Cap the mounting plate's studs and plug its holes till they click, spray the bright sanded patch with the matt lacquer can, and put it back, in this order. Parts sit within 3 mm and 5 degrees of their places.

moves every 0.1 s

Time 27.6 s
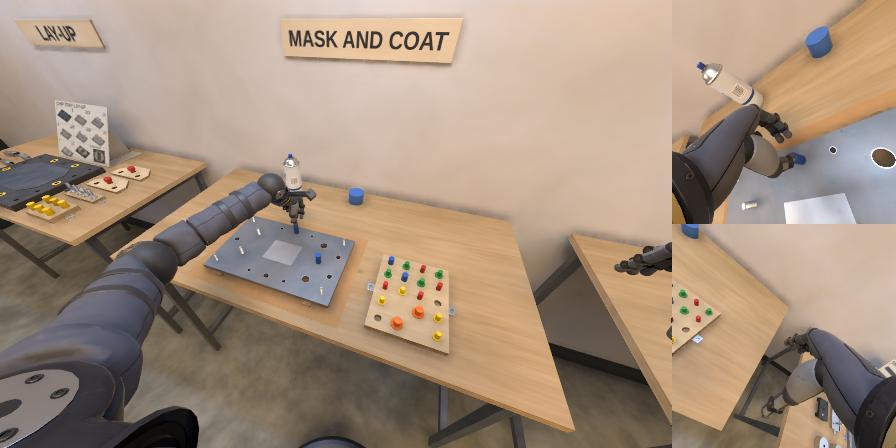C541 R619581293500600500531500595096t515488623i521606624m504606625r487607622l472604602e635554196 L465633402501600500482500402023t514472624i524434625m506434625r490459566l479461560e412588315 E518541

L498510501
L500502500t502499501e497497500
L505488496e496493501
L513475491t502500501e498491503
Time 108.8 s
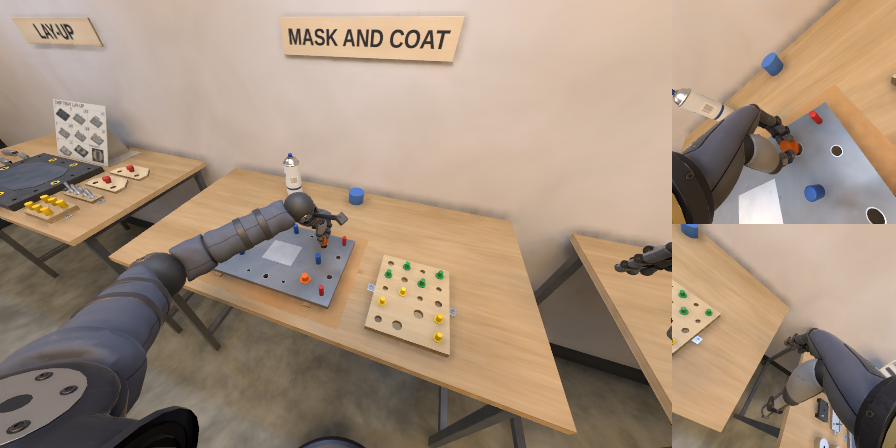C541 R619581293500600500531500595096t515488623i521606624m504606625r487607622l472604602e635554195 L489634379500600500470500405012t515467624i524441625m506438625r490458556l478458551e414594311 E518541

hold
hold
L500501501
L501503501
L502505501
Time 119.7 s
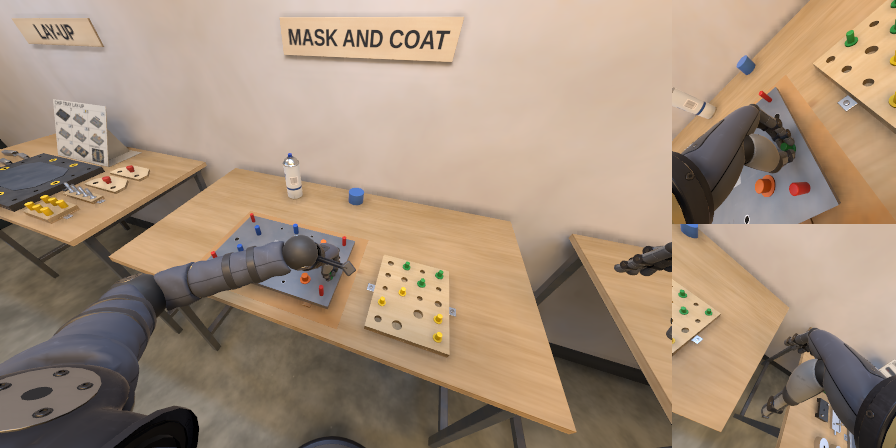C541 R619581292500600500531500595096t515488623i521606624m504606625r487607622l472604602e635554195 L495641348501600500461500408005t515467625i523448624m506445624r490457556l478459551e407600303 E518541

L499493500t500504500i500496500m500496500
L499485500t499504500i500491500m500494500r500501502l500501501
L502472499t500502500i500491501m500495501r501503503l501503503
L508463499m500496501r500502506l501502505e508487514
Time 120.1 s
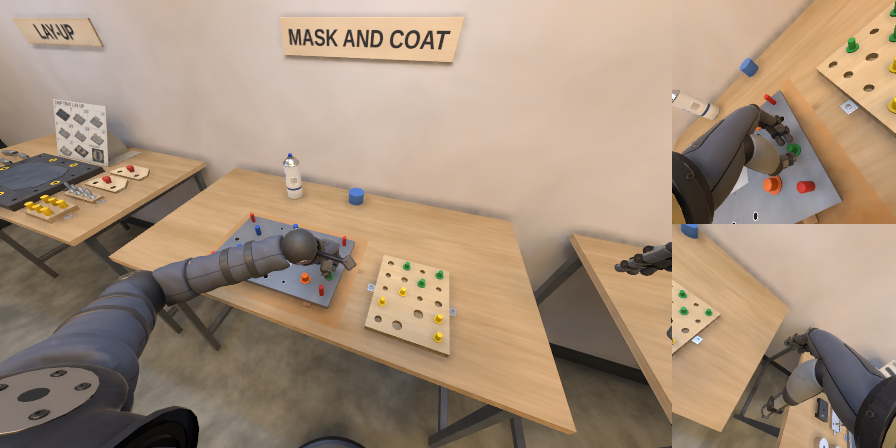C541 R619581293500600500531500595096t515488623i521606624m504606625r487607622l472604602e636554195 L495635348501600500461500408017t515471625i524440624m506439624r490459557l478460552e408598305 E518541

L525467497500504500500t500499500r500501504l501501503e522491519
L541477496500508500500r500500503l500500502e535498521
L550489495500511500500m500499500r500499504l500499503e542502519
L554496494500513500500
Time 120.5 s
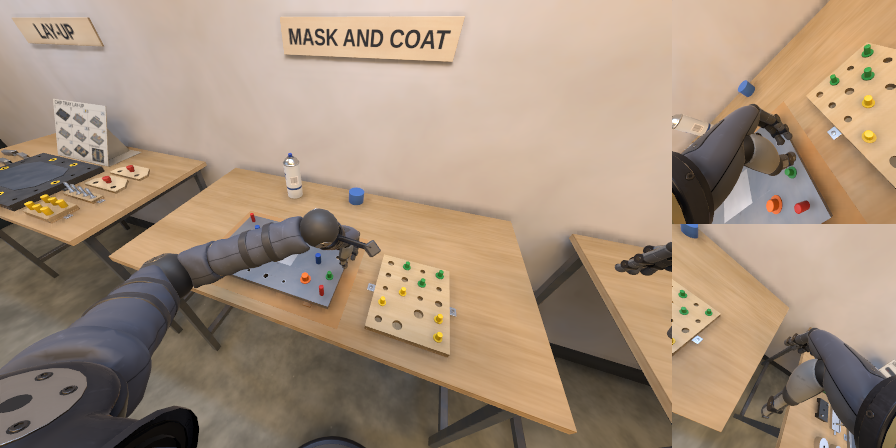C541 R619580293500600500531500595096t515488623i521606624m504606625r487607622l472604602e635554195 L510624347501600500452500412018t515470625i524437625m506437625r490460562l478461556e420596313 E518541

L555500494500514500500l500499503
L554500494500515500500r500500502l500500502
L553500494500516500500r500501501
L554500494500515500500r500501501
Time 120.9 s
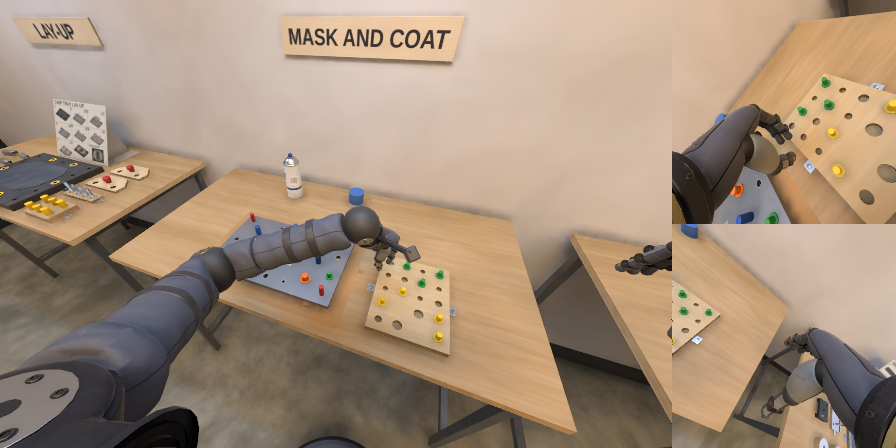C541 R619580293500600500531500595096t515488623i521606624m504606625r487607622l472604602e636554195 L531624345500600499436500423019t515470625i524437625m506436625r490459565l478460559e440596318 E518541

L554500494501514499500l501501500
L553502494501513499500
L545512496500509499500e537497498
L535523496500506499500
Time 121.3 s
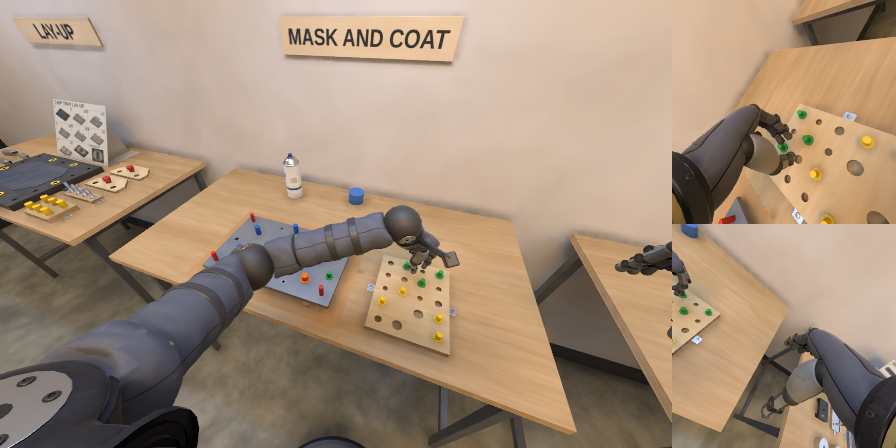C541 R619580293500600500531500595096t515488623i521606624m504606625r487607622l472604602e635554195 L554625342500600500422500438019t515470625i524437625m506436625r490460566l479461559e458595318 E518541

L519530498
L506531500
L499525501
L498516500
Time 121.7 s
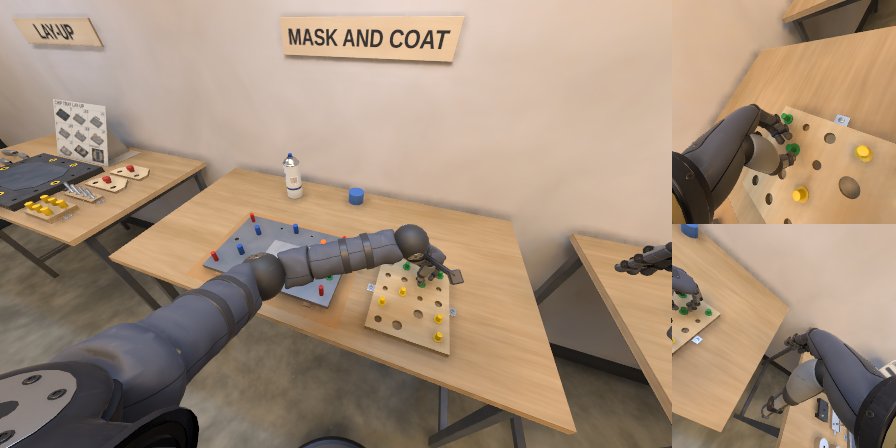C541 R619581293500600500531500595096t515488623i521606624m504606625r487607622l472604602e635554195 L561638341500600500420500441019t515470625i524437625m506436625r490460566l479461559e462599315 E518541

L498509500500500500500
hold
hold
hold
L500501500t500495500i500504500m500504500
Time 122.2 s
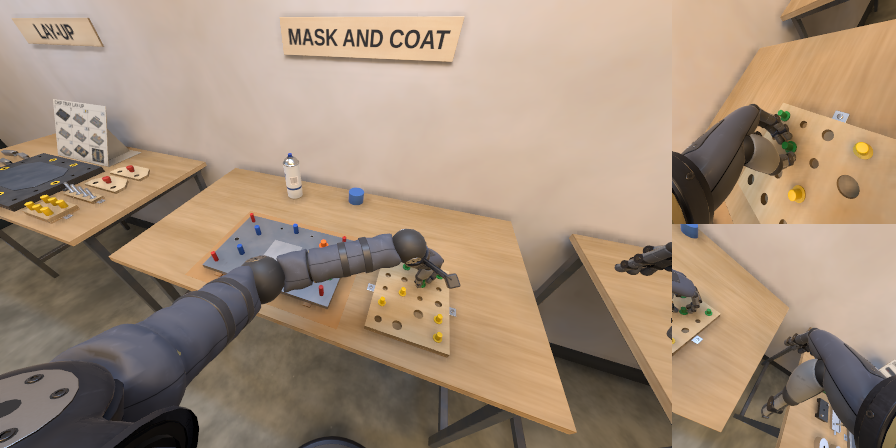C541 R619581293500600500531500595096t515488623i521606624m504606625r487607622l472604602e635554195 L561640341500600500420500441019t515470625i524437625m506436625r490460566l479461559e462600314 E518541

Lt500494500i500505500
L500501500t500494500i500505500m500504500
Lt500494500i500505500m500505500
Lt500495500i500505500
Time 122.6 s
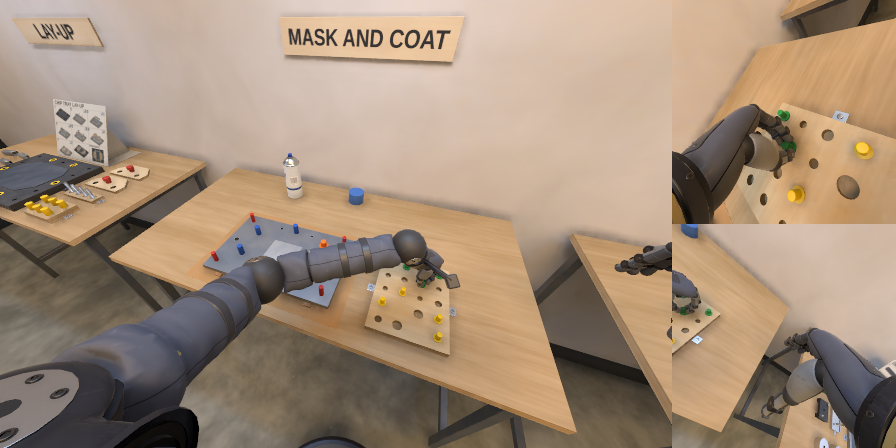C541 R619581293500600500531500595096t515488623i521606624m504606625r487607622l472604602e635554195 L561640342500600500420500441008t515464625i524442625m506441625r490460566l479461559e462600314 E518541

L500499500t500500499i500505500m500499500
L500494500t500498499i500503500m500501499
L500486500t500491497i499502499m500504498r500500499
L499473500t501486496i499503498m500507497r500500497l500500498
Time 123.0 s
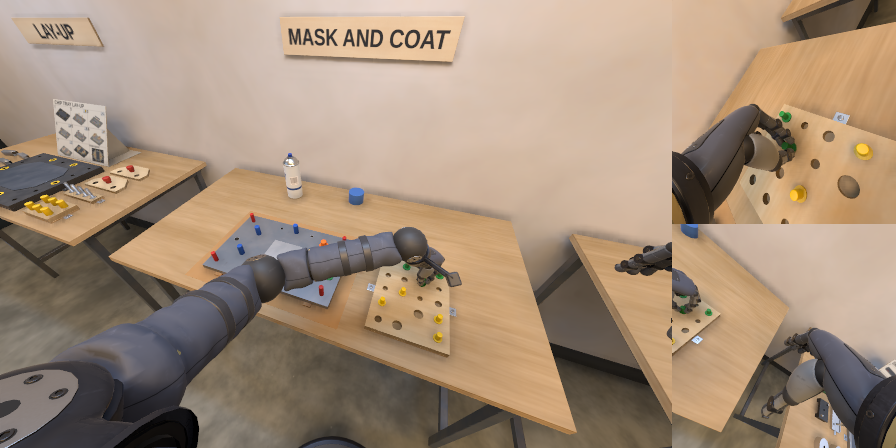C541 R619581293500600500531500595096t515488623i521606624m504606625r487607622l472604602e635554195 L561638341500600500420500441006t515464625i524446626m506441625r490460566l479461559e462599315 E518541

L497464501l501500497
L485464506500497500500t501489497r500500497
L471470512500494500500i499504499r500500497l501499497e477486511
L459483517500491500500i499505498m500507497r500500497
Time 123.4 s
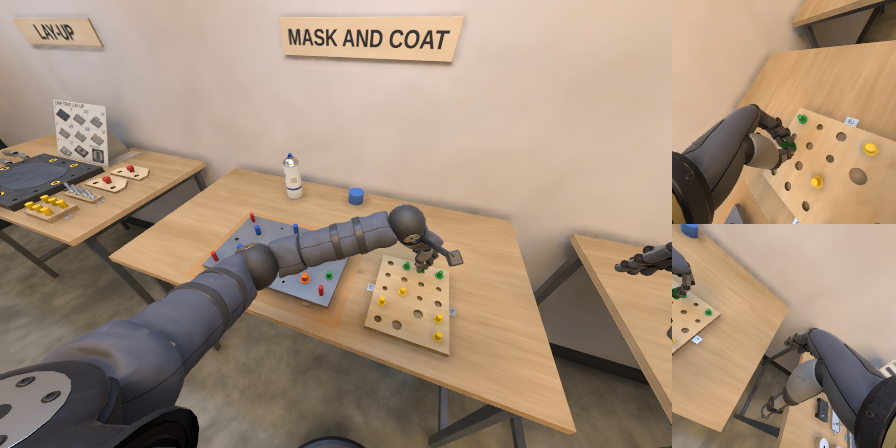C541 R619581293500600500531500595096t515488623i521606624m504606625r487607622l472604602e635554195 L555623344501600500422500437004t515462624i524445625m506441625r490460562l479461556e457593319 E518541

L452494520500488500500t501488496m499508497r500500497l500500498
L449501521499486500500r500500497l500500498
L449501521500485500500t501489496i499503499l500500498
L450501521500484501500m500507497r500499497l500499498
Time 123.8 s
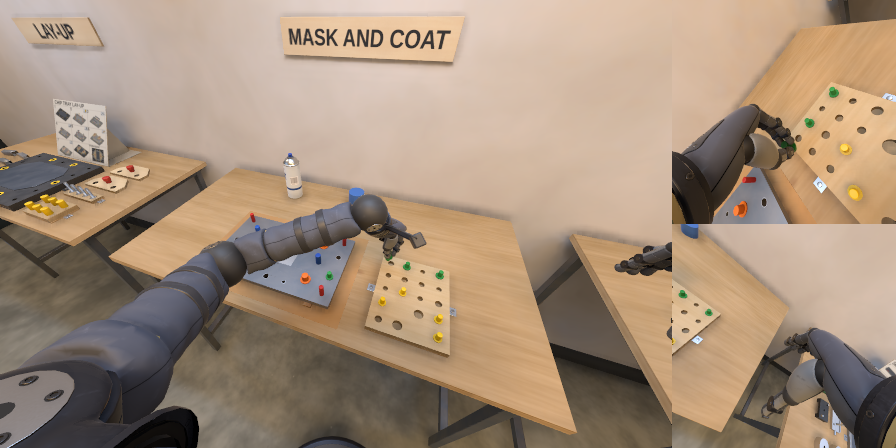C541 R619581293500600500531500595096t515488623i521606624m504606625r487607622l472604602e636554195 L534622353501600500436501423003t515461624i524446625m505441625r490460559l479460553e441594319 E518541

L450501521500484501500l500499498
L450500521500485500500t501490497e465496495
L450501520500486500500
L456504518500489500500r499499499l500499499
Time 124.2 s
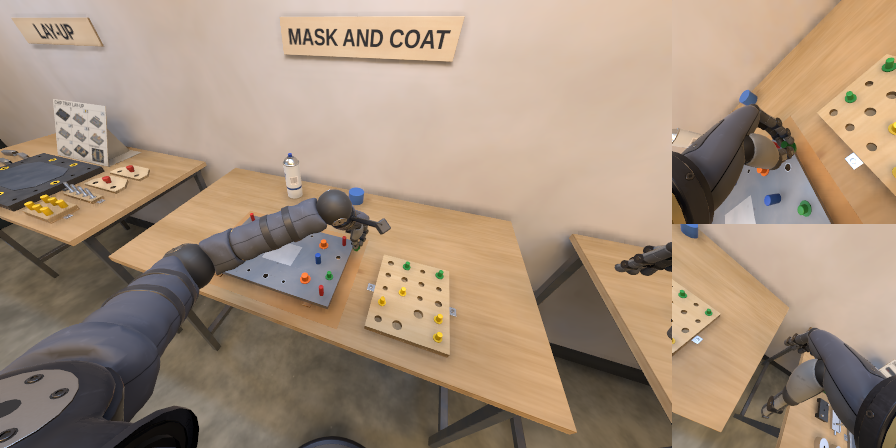C541 R619581293500600500531500595096t515488623i521606624m504606625r487607622l472604602e635554195 L512622362501600500456501410003t515462624i524446625m506441626r490459557l479459552e425593316 E518541

L465510514499492501500
L479518509
L491525505t500490497r500498499
L497525502
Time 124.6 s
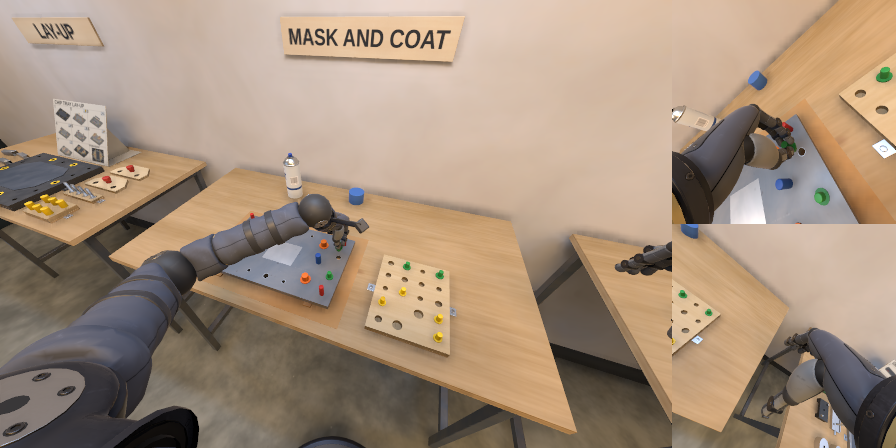C541 R619580293500600500531500595096t515488623i521606624m504606625r487607622l472604602e636554195 L502629366500600499462500408003t515462624i524446625m506441626r490458556l478459551e419595313 E518541

L499518500501500500500
L500509499
hold
L500500500
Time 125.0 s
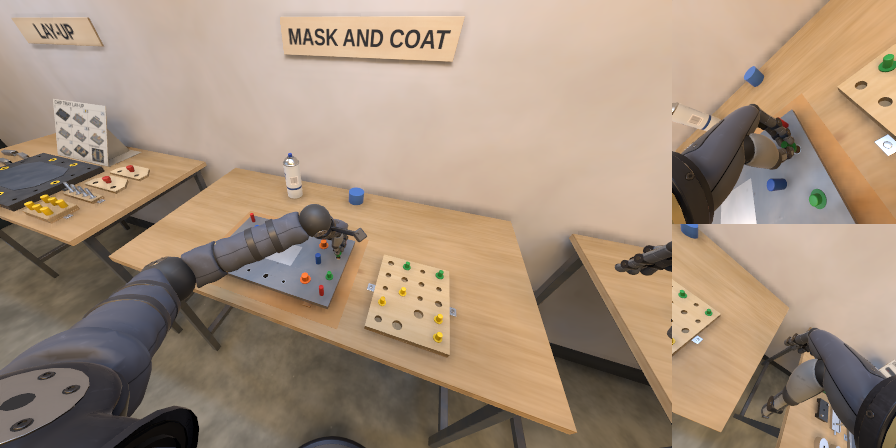C541 R619580293500600500531500595096t515488623i521606624m504606625r487607622l472604602e635554195 L501634366500600500462500408003t515462625i524446625m506441626r490457555l478459551e418597311 E518541

hold
hold
L501502500
L501504501
L501506501
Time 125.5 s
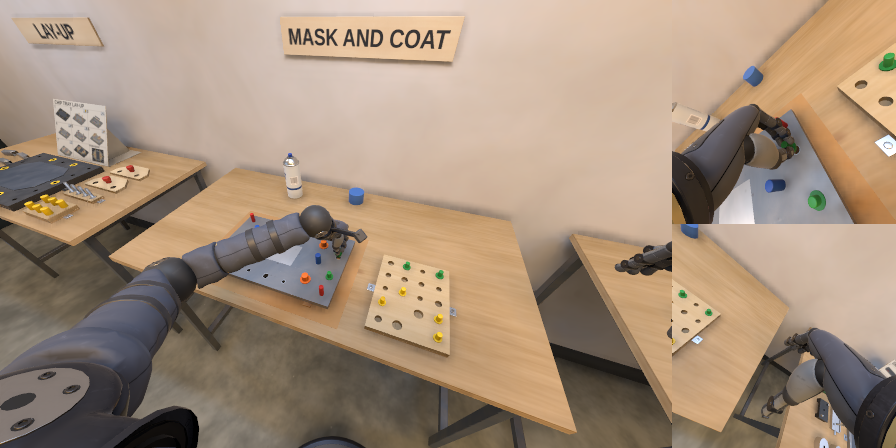C541 R619580293500600500531500595096t515488623i521606624m504606625r487607622l472604602e636554195 L502636367500600500462500407003t515462625i524446625m506441626r490457555l478459551e418597311 E518541

L501506500
L500506499
L500505500
L500505500
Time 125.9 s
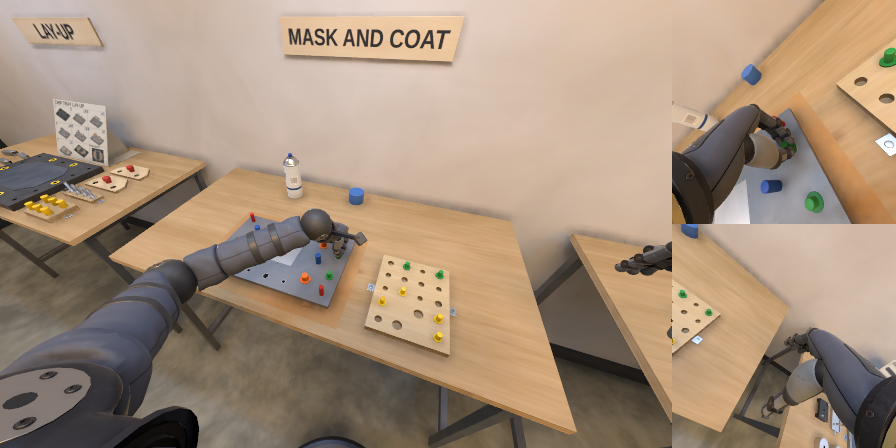C541 R619580293500600500531500595096t515488623i521606624m504606625r487607622l472604602e636554195 L502638367500600500462500407003t515462625i524446625m506441626r490457555l478459551e419598311 E518541

L500505500
L500503500
hold
Lt500488496m500508496
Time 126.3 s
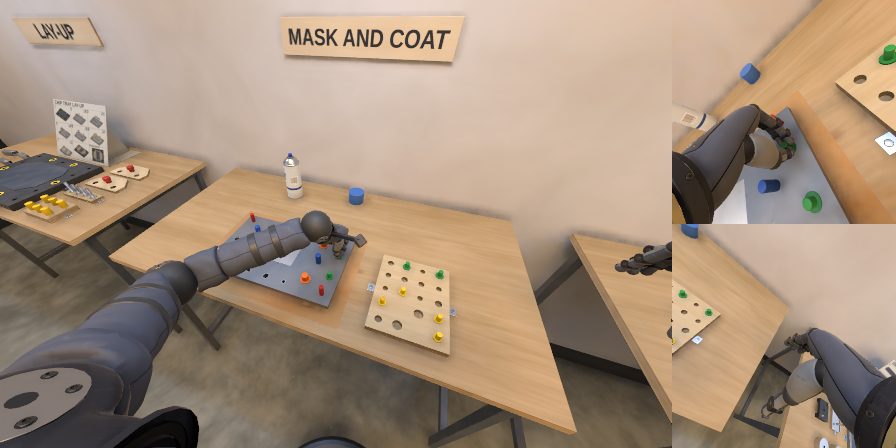C541 R619580293500600500531500595096t515488623i521606624m504606625r487607622l472604602e636554195 L502639367500600500462500408003t515462625i524446625m506441625r490457555l478459551e419599311 E518541

Lt500490496i499502499
L500502500
L500506500
L500511500
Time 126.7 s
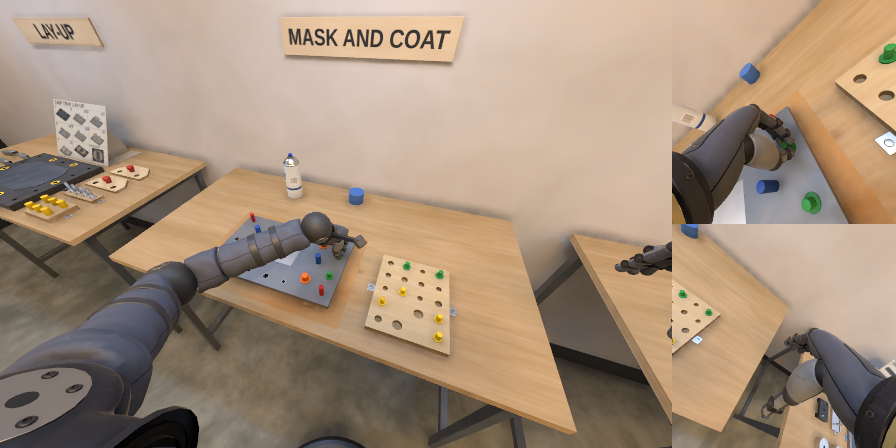C541 R619580293500600500531500595096t515488623i521606624m504606625r487607622l472604602e636554195 L502640367501600501462501408003t515463624i523447624m506442624r490457555l478459551e419599311 E518541

L499514500
L499518500t500486496m500506498
L499519500t500485495i500502499m500507498
L499520499t501484495i499504499e500503498
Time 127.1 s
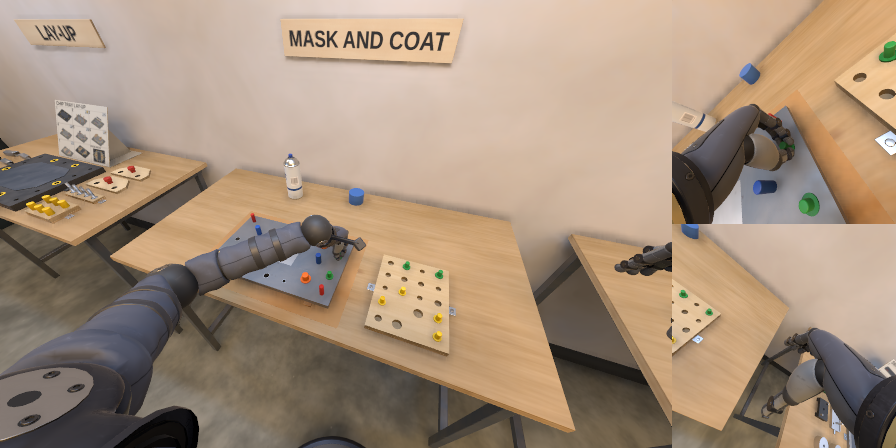C541 R619580293500600500531500595096t515488623i521606624m504606625r487607622l472604602e636554197 L502641368501600502462503408003t515463624i523448624m506443624r490457555l478459551e419600311 E518541

L499520500
Lm500506498
hold
hold
L498511500t501491497i500502499m500503499
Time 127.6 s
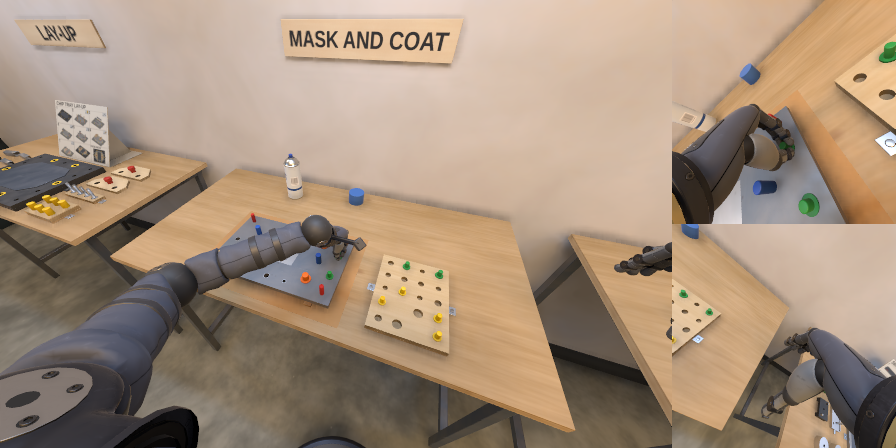C541 R619581293500600500531500595096t515488623i521606624m504606625r487607622l472604602e636555197 L502641368502600502462503408003t515463625i523448624m506443624r490457555l478459551e419600311 E518541

L498504500t500499500i500501500m500501500
L499501500t500502500i500499500m500499500
L499499500t499503500i500497500m500498500
L499493499t500504500i500496500m500496500
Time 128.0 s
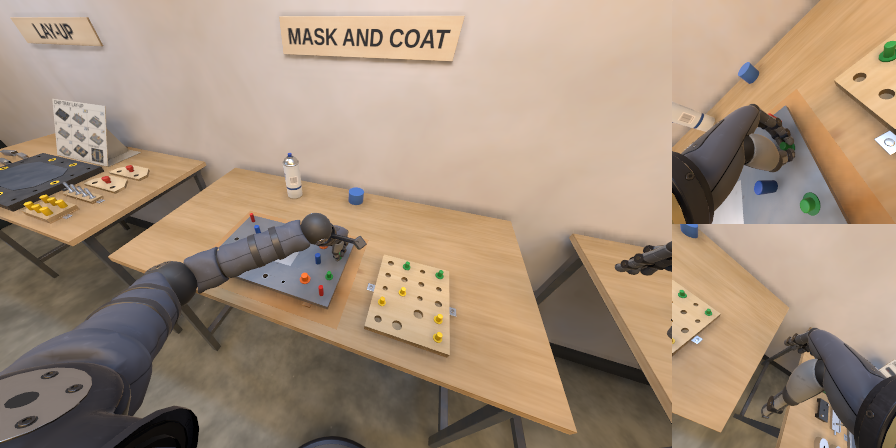C541 R619580293500600500531500595096t515488623i521606624m504606625r487607622l472604602e635554195 L502640366500600500462500408007t515466625i523446624m506440624r490457555l478459551e418599310 E518541

L500485499t500506500i500492500m500495500r500501502l500501501
L502471499t500504500i500491501m500494501r500502504l500501504
L508462499m500497501r500502507l501502506
L523466496500505500500i500496501m500500501r500500505
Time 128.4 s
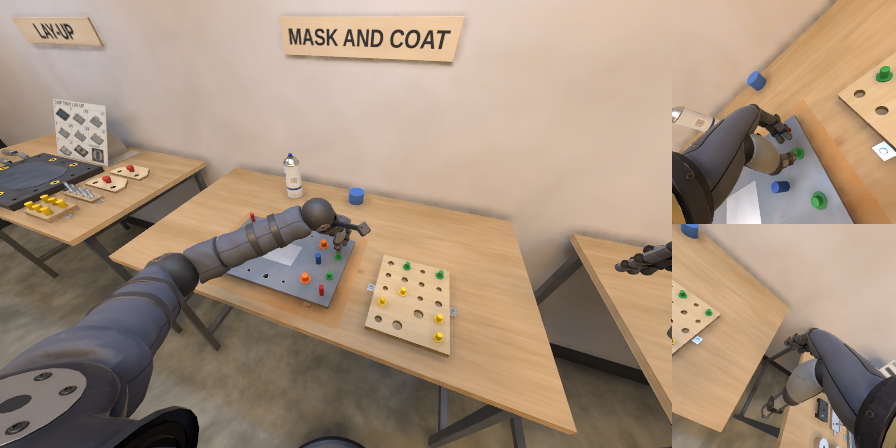C541 R619580293500600500531500595096t515488623i521606624m504606625r487607622l472604602e636554195 L504628366501600501461501408019t515470625i523437625m506435625r490459561l478460555e420596313 E518541

L539478492499511500500i500499500r500501503l500500502e527491515
L548490491499515500500m500501500r500500502l500500502
L551497492500517500500r500500502
L551500491501518500500r500500502l501501503
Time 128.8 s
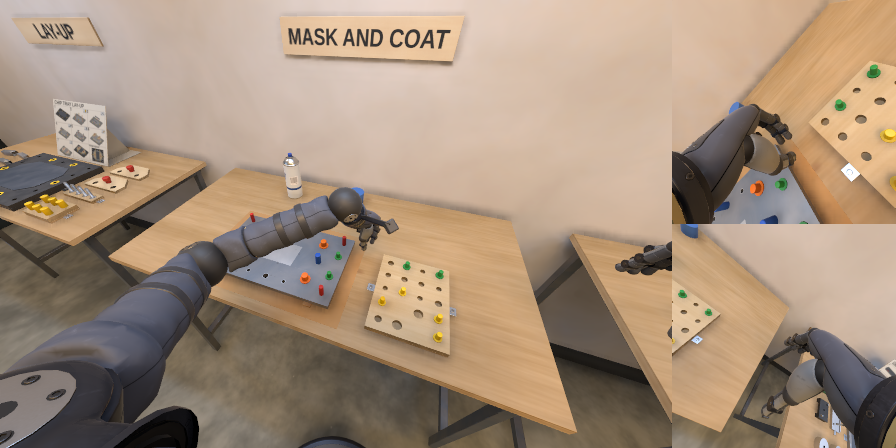C541 R619580293500600500531500595096t515488623i521606624m504606625r487607622l472604602e635554195 L525624362500600500441500419019t515470625i523436625m506436625r490459564l478461558e433593318 E518541

L550500490500518500500r500500502l501500502
L551499490500518500500
L551502490500516499500r500501501
L545512492501512499500r500501501
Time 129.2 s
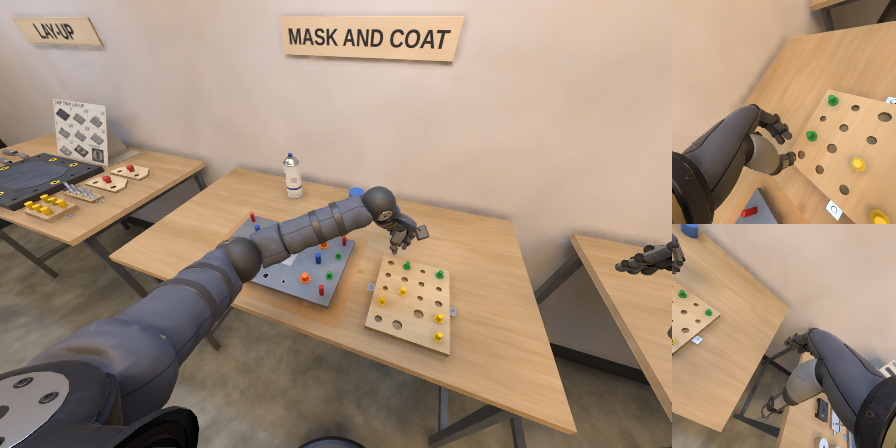C541 R619580293500600500531500595096t515488623i521606624m504606625r487607622l472604602e635554195 L547624358500600499423500436019t515470625i523436625m506436625r490460566l479461559e450592320 E518541

L535524494501508500500
L519530496500504500500e515507494
L505531498
L499524500500500499500
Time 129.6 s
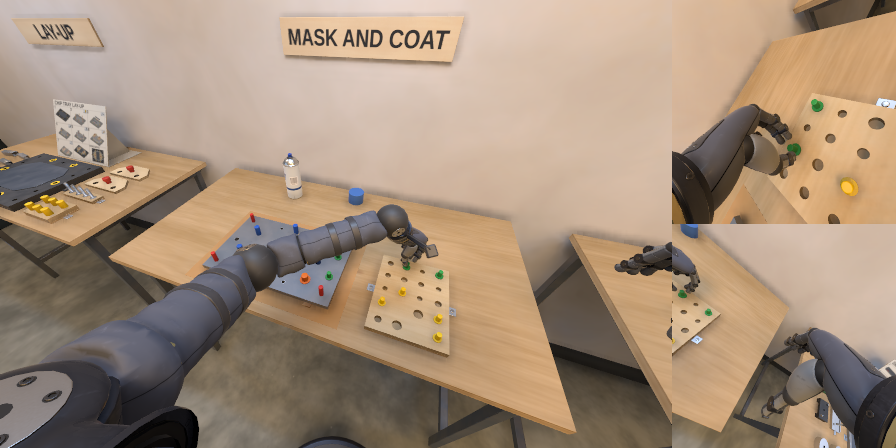C541 R619581293500600500531500595096t515488623i521606624m504606625r487607622l472604602e635554195 L554637357500600500420499440019t515470625i523436625m506436625r490460566l479461560e458595318 E518541

L499516500
L500508500
L500503500
hold
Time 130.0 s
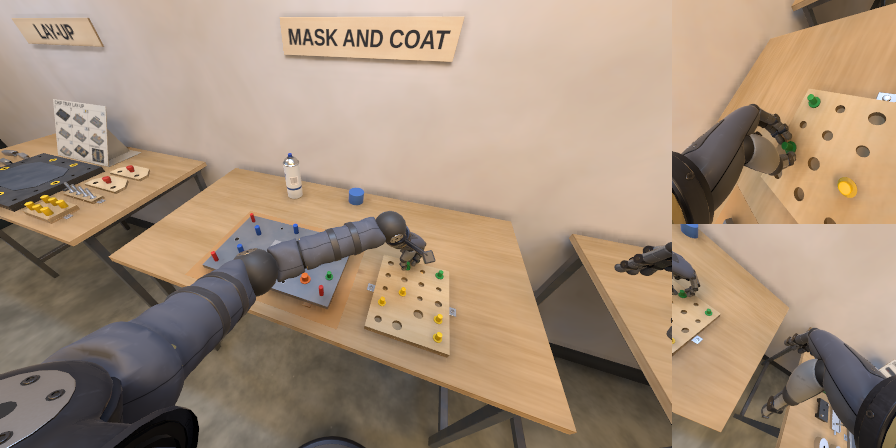C541 R619581293500600500531500595096t515488623i521606624m504606625r487607622l472604602e635554195 L554640357500600500420500441019t515470625i523436625m506436625r490460566l479461560e458597317 E518541

hold
hold
hold
L500500500t500494500i500504500m500505500
L500501501
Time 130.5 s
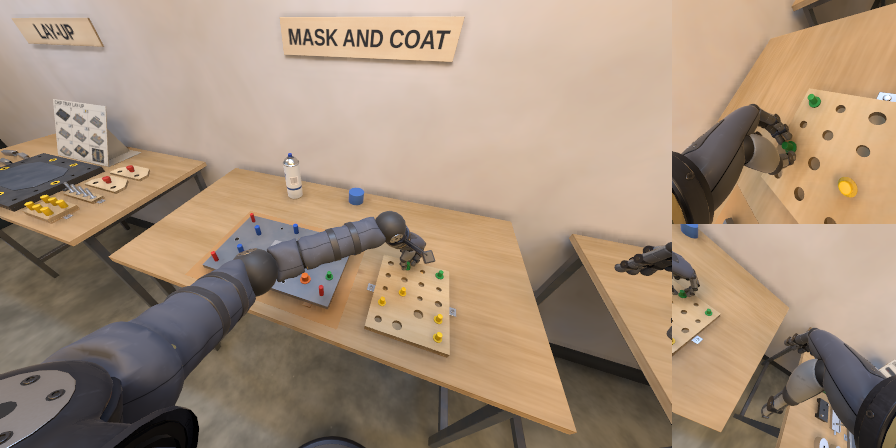C541 R619581293500600500531500595096t515488623i521606624m504606625r487607622l472604602e635554195 L554640357500600500420500440015t515468625i523438625m506439626r490460566l479461560e458597317 E518541

L499501501t500494500i500504500m500505500
Lt500494500i500504500m500505500
Lt500495500i500504501m500506500
L500499500t499500499i500504500m500500499
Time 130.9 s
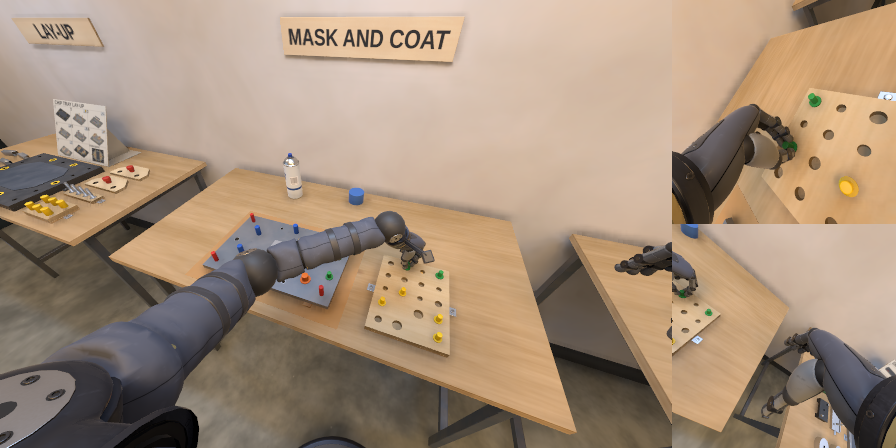C541 R619581293500600500531500595096t515488623i521606624m504606625r487607622l472604602e635554195 L554640357500600500420500440007t516464625i523442626m506442626r490460566l479461560e458597317 E518541

L500494500i500506500
L500487500t500492498i500502499m500504498
L500475500t501486497i499503499m500507498r500499498l500500498
L497466499t502484496i499503498m500508498r500500497
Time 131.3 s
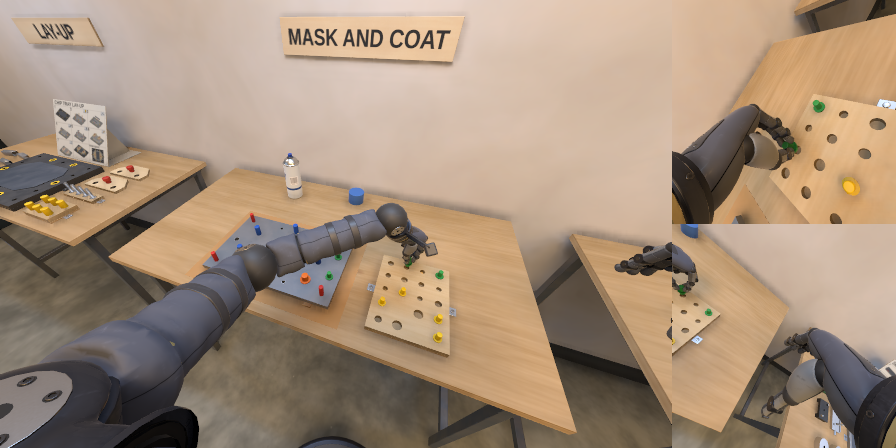C541 R619581293500600500531500595096t515488623i521606624m504606625r487607622l472604602e635554195 L554633357501600500420500440005t515462625i524444626m507442626r490460565l479461559e458595318 E518541

L486464499500498500500i499505498m499508497l501500497
L472468498500496500500t501487496m499509496r500500497
L458482497500494500500i499506498r500500497l501500498
L449494496500491500500t502485495m499510496r500500497l500500498e454501499
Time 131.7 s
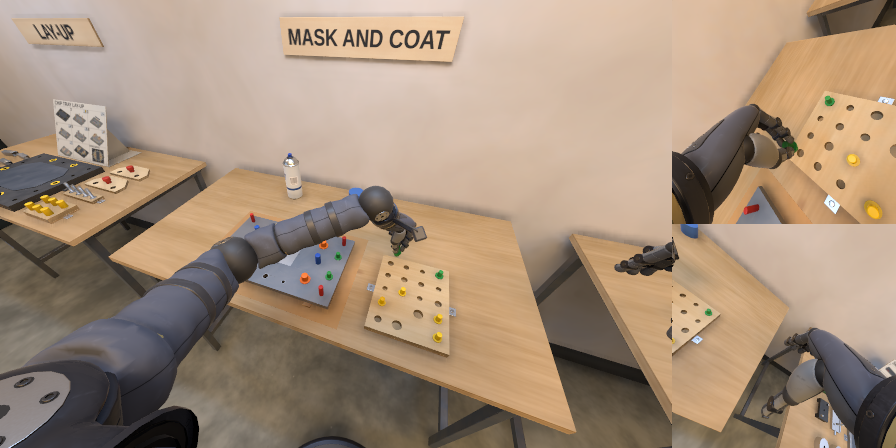C541 R619581293500600500531500595096t515488623i521606624m504606625r487607622l472604602e635554195 L540622356501600500424501435004t515462625i524444626m506442626r490460561l479461556e448592320 E518541

L446501496499489500500t502484494i498507497m499510495r500500497l500500498
L447501496499488500500t502483494m499511495l500500498
L447501496499487501500r500499497l500499498
L447500496500486501500l500499498
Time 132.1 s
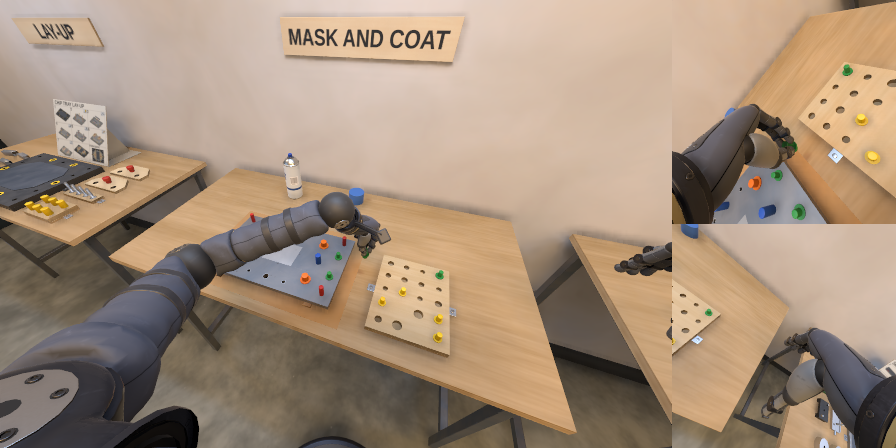C541 R619581293500600500531500595096t515488623i521606624m504606625r487607622l472604602e635554195 L517622354501600500438500422002t516461625i523444625m505443626r491460558l479460553e428594317 E518541

L447501496500486500500t500484494l500499498
L447501496499486500500r499499498
L447501496499485501500
L447500496500485501500e459489481
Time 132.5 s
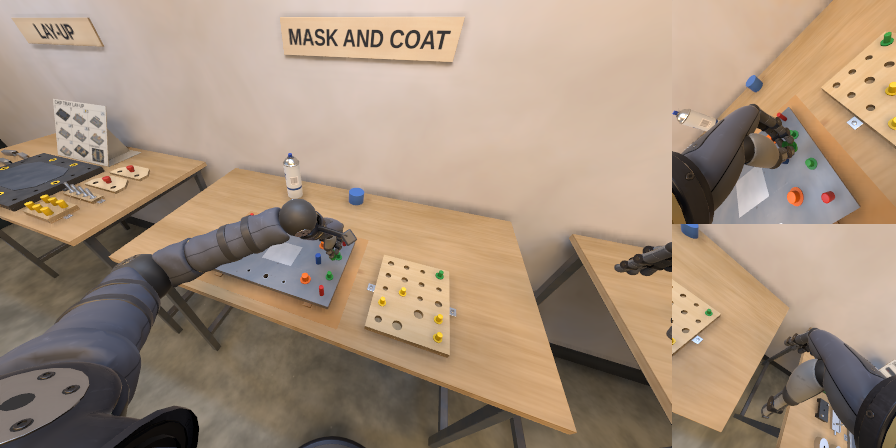C541 R619581293500600500531500595096t515488623i521606624m504606625r487607622l472604602e636554195 L494622353501600500456500410002t516461625i523445625m505443626r490459556l478459552e410593309 E518541

L447500496500485501500r500498499l500499499
L447500496500486500500
L447501495499487500500
L447501496499488500500t499489496i499504498m501509496
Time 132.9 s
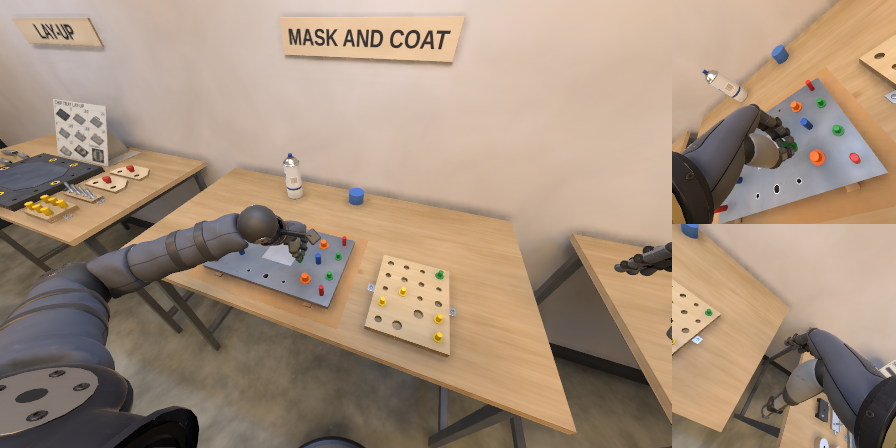C541 R619581293500600500531500595096t515488623i521606624m504606625r487607622l472604602e636554195 L471622351501600500476500403002t516461625i523445625m505443626r490457556l478458551e392586299 E518541

L448500496500489500500i499504499
L450501496500490501500t498489496
L457505496500492501500
L467510497500494500500
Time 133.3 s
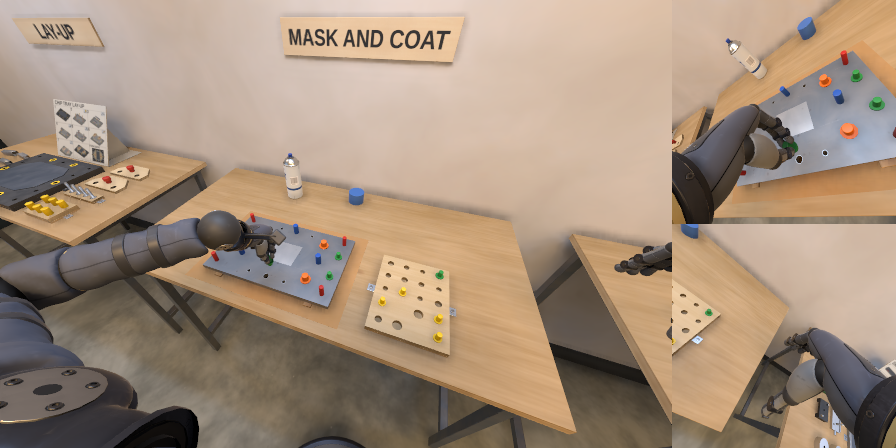C541 R619581293500600500531500595096t515488623i521606624m504606625r487607622l472604602e636554195 L451624349500600501489501401004t516462625i523445625m507443626r490457556l478458551e378574287 E518541

L480518499
L490525500
L497524500
L500518500
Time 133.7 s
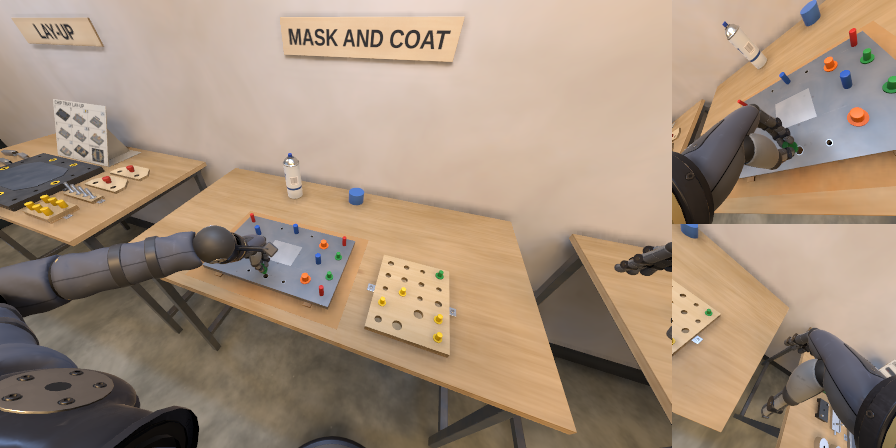C541 R619581293500600500531500595096t515488623i521606624m504606625r487607622l472604602e636554195 L447633349501600500491500400004t516463625i523445625m507443626r490457556l478458551e375572283 E518541

L500509500
hold
hold
L500501500
L500504501
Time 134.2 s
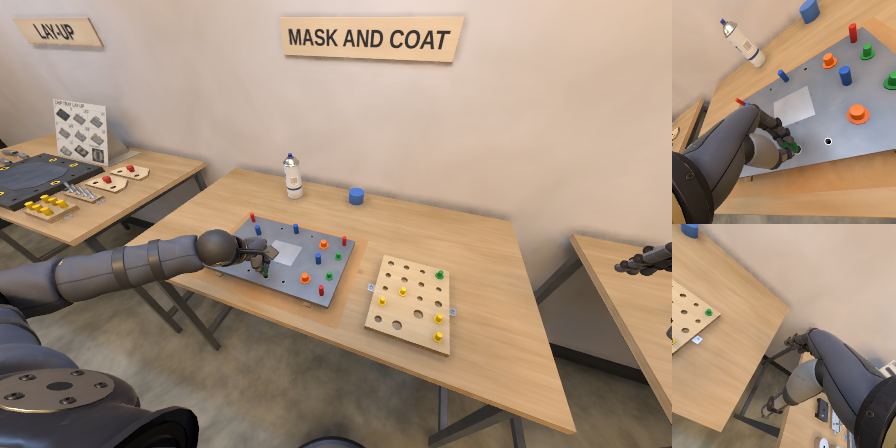C541 R619581293500600500531500595096t515488623i521606624m504606625r487607622l472604602e635554195 L447635349501600500491501400004t516463625i523445625m507443626r490457556l478458551e376573283 E518541

L500506501
L500506500
L500505500
L500505500
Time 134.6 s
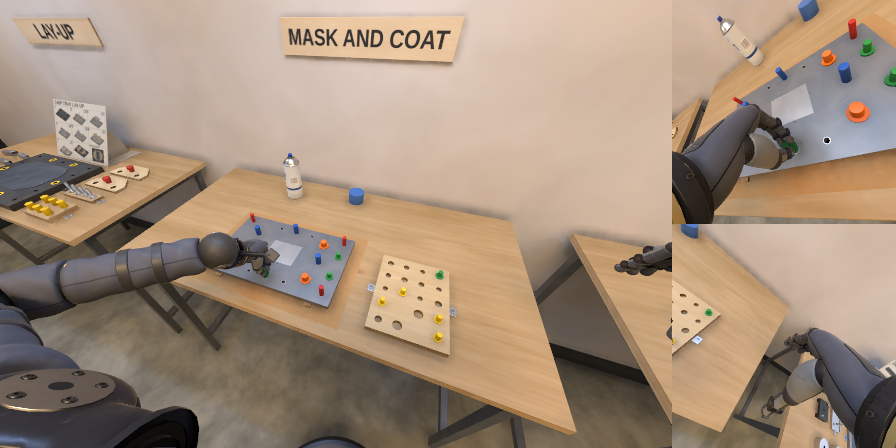C541 R619581293500600500531500595096t515488623i521606624m504606625r487607622l472604602e636554195 L447637349501600500490500400004t516463625i523445625m507443626r490457556l478458551e376574283 E518541

L500506500
L500506500
hold
Lt500488496i500502499
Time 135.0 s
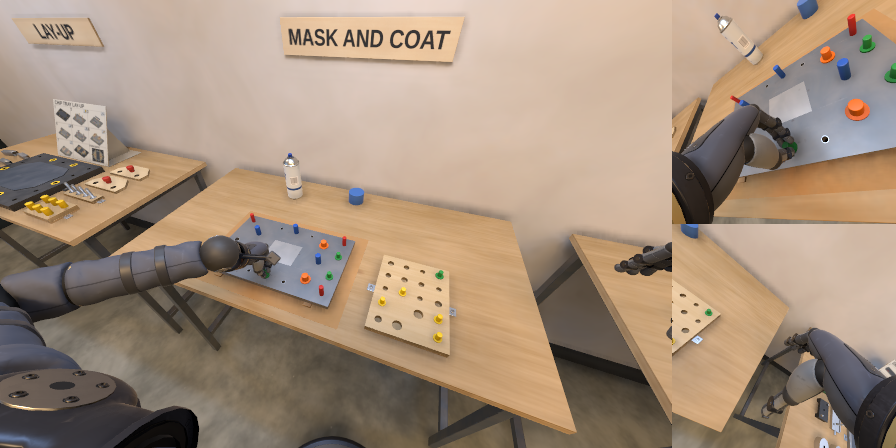C541 R619581293500600500531500595096t515488623i521606624m504606625r487607622l472604602e635554195 L447639349501600500491500400004t515463625i523445625m507443626r490457556l478458551e376575283 E518541

hold
hold
L500505500
L500510499
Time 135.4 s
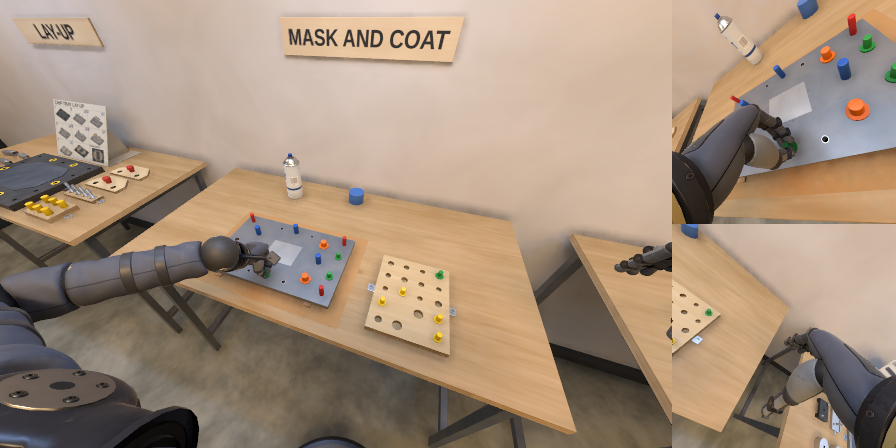C541 R619581293500600500531500595096t515488623i521606624m504606625r487607622l472604602e635554195 L447639349501600501491501400004t516463625i524445625m507443626r490457556l478458551e376576283 E518541

L500514499
L500518499t500485495i499503499m499510495
L500519500t501482494i498506498m499508497
L499521499e503506502
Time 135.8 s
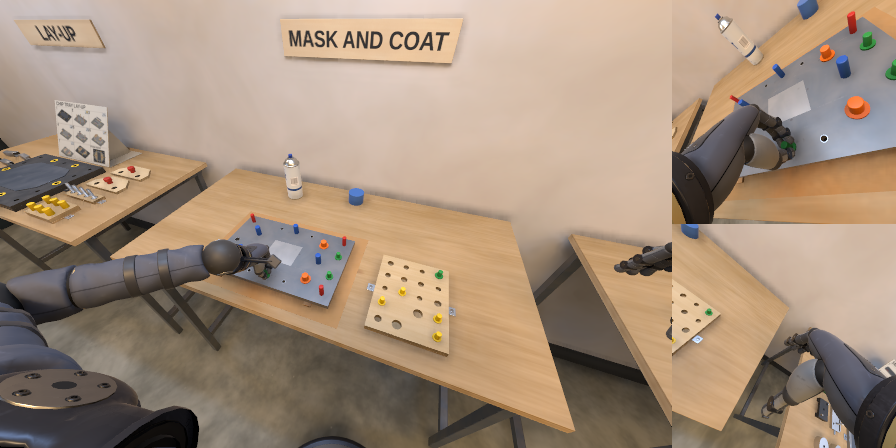C541 R619581293500600500531500595096t515488623i521606624m504606625r487607622l472604602e635554196 L447641351501600503490503400004t516464625i524446625m507445625r490457556l478458551e376577284 E518541

L499521499t501481494e502504502
hold
L499521499
hold
L499520499t501486496i499504499m500505498
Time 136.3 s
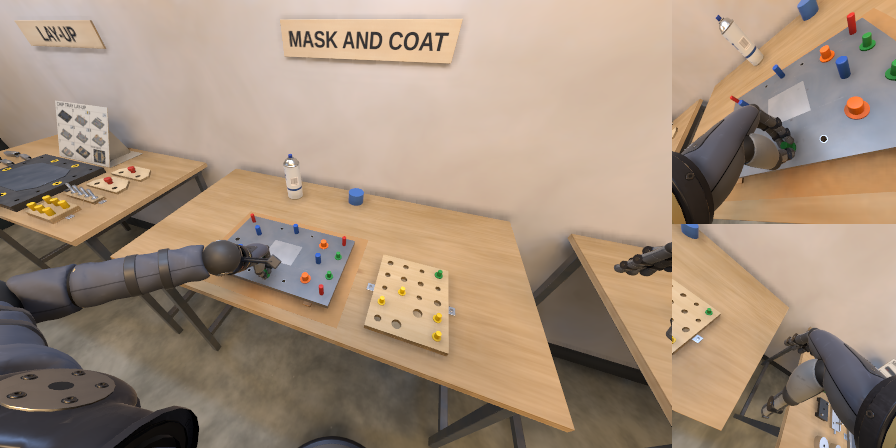C541 R619581293500600500531500595096t515488623i521606624m504606625r487607622l472604602e635555197 L447641351501600503490503401004t515464625i523446625m506445625r490457556l478458551e376576285 E518541

L499512499t500495499i500501500m500502500
L499504499t500501500i500499500m500499500
L499501500t500503500i500498500m500498500
L500499500t500504500i500496500m500497500
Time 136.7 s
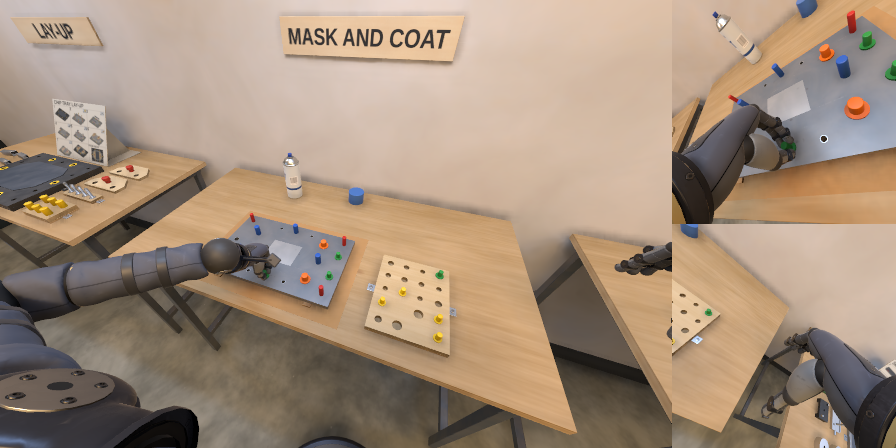C541 R619581292500600500531500595096t515488623i521606624m504606625r487607622l472604602e636554195 L447641349501600501491501400007t516466625i523445625m506443625r490457556l478458551e376575283 E518541

L500494499t500504500i500495500m500495500
L500486499t500505499i500492500m500493500r500502504l500502504
L502474500t500503499i500495500m500495500l500501503
L506465500r500502507l501502506
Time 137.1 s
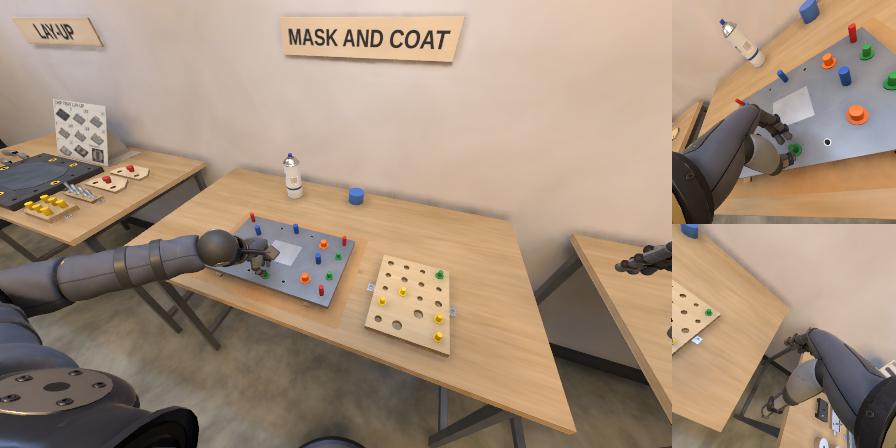C541 R619580293500600500531500595096t515488623i521606624m504606625r487607622l472604602e636554195 L448633349501600501491501400019t515471624i523437625m506436625r490459559l478460554e376573283 E518541

L521467500500502500500
L537475500500505500500t500499500r500500504l500500503
L548487500499507500500r500500502l500500502
L551496501499508500500r500500502l500500502
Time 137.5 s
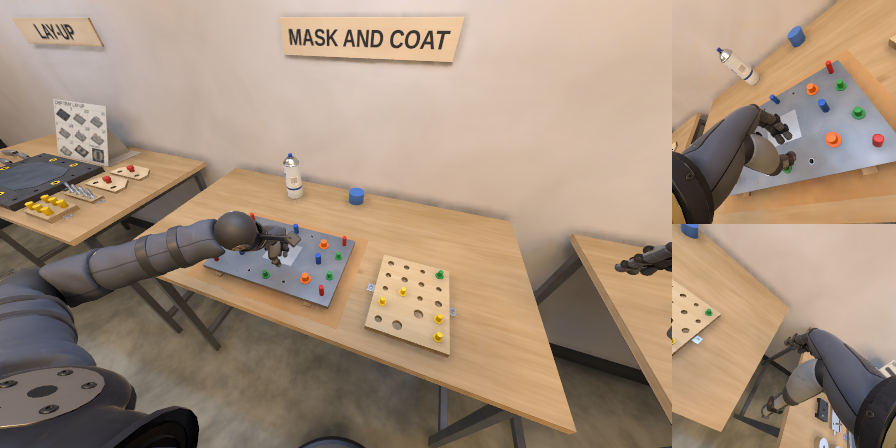C541 R619581293500600500531500595096t515488623i521606624m504606625r487607622l472604602e636554195 L464624349501600500483500401018t516470624i523437625m506436625r490459564l478460558e383580292 E518541

L552501500500509500500r500500502
L552500500501509500500e539523528
L552500499500510500500e540518527
L552500499500511500500e541515524
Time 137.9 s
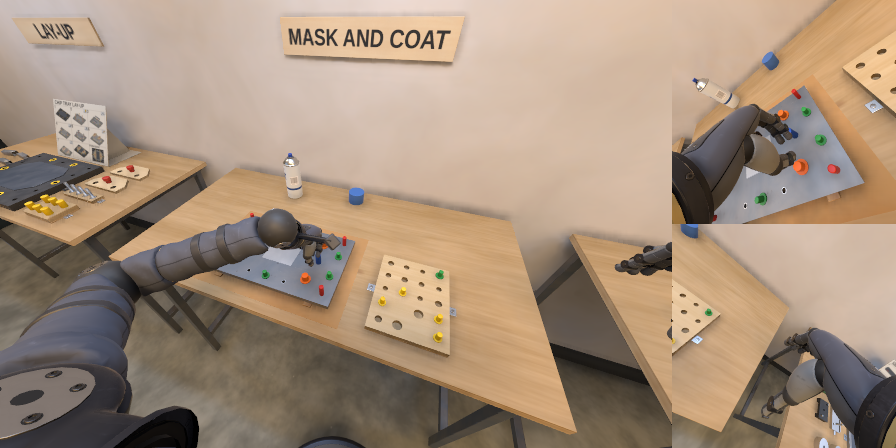C541 R619580293500600500531500595096t515488623i521606624m504606625r487607622l472604602e636554195 L487624349500600500469500405018t516470624i523437625m506436625r490459566l478461559e400591304 E518541

L552501500500511500500e541513521
L552500500500511500500e541510519
L552500500500512500500e542507518
L552500500501513499500
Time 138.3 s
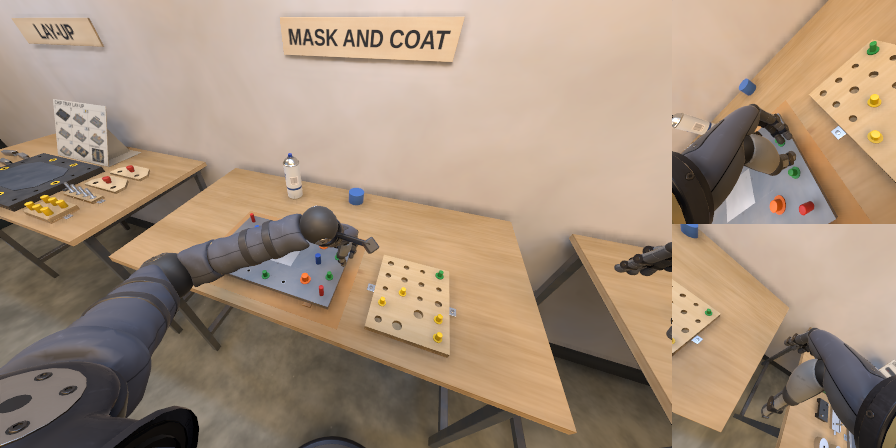C541 R619581292500600500531500595096t515488623i521606624m504606625r487607622l472604602e635554195 L509624349500600500453499412018t516470624i523437625m506436625r490459566l478461559e418595312 E518541

L552500500501512499500
L551500499500512500500
L552499499500512500500
L552499500500511499500
